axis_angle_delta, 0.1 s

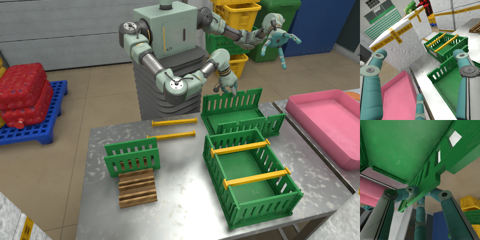R 394 164 125, 17 40 -90, -91 41 1, 2, tips 0 -13 145, 6 5 144, -4 5 145. L 521 285 357, 73 -62 -29, -64 -77 2, 142, tips 0 82 147, 71 -41 147, -71 -41 147. Base. Camera 986 -613 776, -60 44 -67, 59 81 -1

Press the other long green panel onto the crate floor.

right position: 0.0 -0.1 -1.5; rotation: -0.63 -0.72 -0.29 0.1; gripper: 4.2; thumb: 0.0 3.2 -2.3; index: -3.4 -2.1 -3.6; middle: 3.5 -2.3 -4.0
left position: 0.0 0.0 0.0; rotation: 0.99 -0.13 0.04 0.1
base: 0.0 0.0 0.0
